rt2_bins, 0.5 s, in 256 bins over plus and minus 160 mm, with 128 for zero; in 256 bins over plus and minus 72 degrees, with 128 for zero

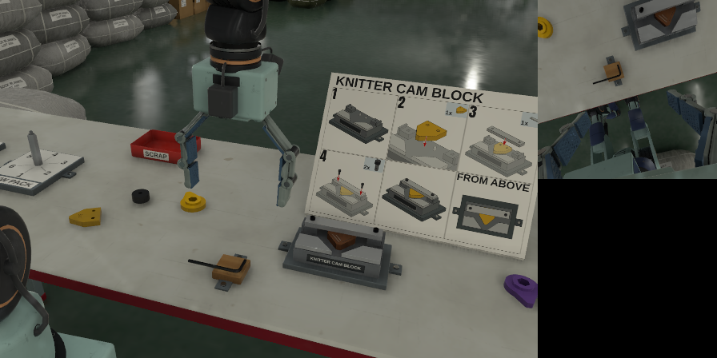R 327 -182 197, 0 0 -100, -12 -99 0, 128. Base. Camera -229 -340 530, 86 17 -48, 21 -98 3

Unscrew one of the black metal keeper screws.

0 200 82 90 128 128 63 170 128 128 128
